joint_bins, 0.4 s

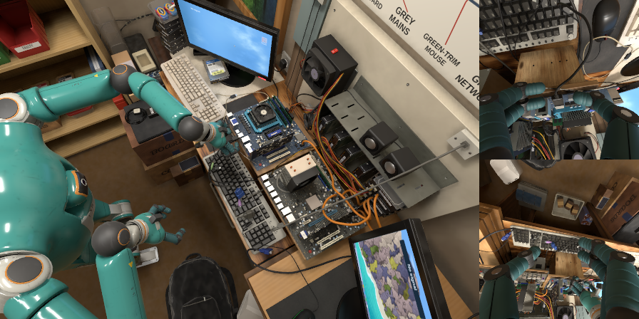R joints 68 73 -16 141 85 -99 -40, 406 -198 1009, 40 18 -90, -44 90 -1, 58, tips 0 -38 146, 12 37 147, -12 37 147. L joints 106 34 -70 77 53 -85 -27, 678 37 955, 58 12 -81, 1 99 15, 37, tips 0 28 129, 12 -27 131, -12 -27 130. Torso joints 425. Base. Camera 531 -395 1776, 16 38 -91, 94 -34 2

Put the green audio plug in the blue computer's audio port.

128 128 128 128 128 128 128 119 128 128 128 128 128 128 128 128 128 130 128 130 138 131 118 134 76 128 128 128 128 128 128 128 128 128 128 128 128 128
